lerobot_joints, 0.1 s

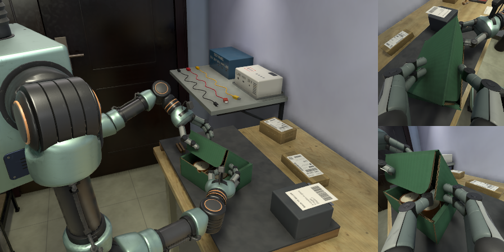R joints -5 -1 86 95 -34 -10, 577 -104 158, 83 56 -7, 56 -83 1, 8, tips 0 -13 146, 12 12 148, -12 12 147. L joints 25 -4 80 46 -86 14, 595 33 205, 21 -76 -61, -98 -19 -10, 61, tips 0 42 145, 12 -35 147, -12 -37 146. Torso joints 920. Base. Camera -39 -684 772, 55 69 -47, 77 -64 -3
{"right_j1.pos": -4.5, "right_j2.pos": -0.6, "right_j3.pos": 85.6, "right_j4.pos": 95.1, "right_j5.pos": -34.0, "right_j6.pos": -10.2, "right_grip.pos": 6, "right_thumb_x.pos": 0.0, "right_thumb_y.pos": -12.7, "right_thumb_z.pos": 145.9, "right_index_x.pos": 11.5, "right_index_y.pos": 12.4, "right_index_z.pos": 147.9, "right_middle_x.pos": -11.5, "right_middle_y.pos": 11.6, "right_middle_z.pos": 146.6, "left_j1.pos": 24.7, "left_j2.pos": -3.6, "left_j3.pos": 79.8, "left_j4.pos": 46.3, "left_j5.pos": -86.5, "left_j6.pos": 14.1, "left_grip.pos": 48, "left_thumb_x.pos": 0.0, "left_thumb_y.pos": 41.7, "left_thumb_z.pos": 145.3, "left_index_x.pos": 11.5, "left_index_y.pos": -35.5, "left_index_z.pos": 146.7, "left_middle_x.pos": -11.5, "left_middle_y.pos": -37.0, "left_middle_z.pos": 146.3, "t1.pos": 920.4, "forward.pos": 0.0, "left.pos": 0.0, "turn_left.pos": 0.0}

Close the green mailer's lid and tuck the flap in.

{"right_j1.pos": -4.4, "right_j2.pos": -0.7, "right_j3.pos": 85.5, "right_j4.pos": 95.0, "right_j5.pos": -33.9, "right_j6.pos": -10.1, "right_grip.pos": 10, "right_thumb_x.pos": 0.0, "right_thumb_y.pos": -15.1, "right_thumb_z.pos": 146.0, "right_index_x.pos": 11.5, "right_index_y.pos": 14.4, "right_index_z.pos": 148.0, "right_middle_x.pos": -11.5, "right_middle_y.pos": 13.4, "right_middle_z.pos": 146.7, "left_j1.pos": 24.9, "left_j2.pos": -3.6, "left_j3.pos": 79.2, "left_j4.pos": 46.2, "left_j5.pos": -86.3, "left_j6.pos": 14.0, "left_grip.pos": 48, "left_thumb_x.pos": 0.0, "left_thumb_y.pos": 40.2, "left_thumb_z.pos": 145.3, "left_index_x.pos": 11.5, "left_index_y.pos": -36.6, "left_index_z.pos": 146.7, "left_middle_x.pos": -11.5, "left_middle_y.pos": -37.2, "left_middle_z.pos": 146.4, "t1.pos": 920.3, "forward.pos": -0.1, "left.pos": 0.1, "turn_left.pos": 0.0}
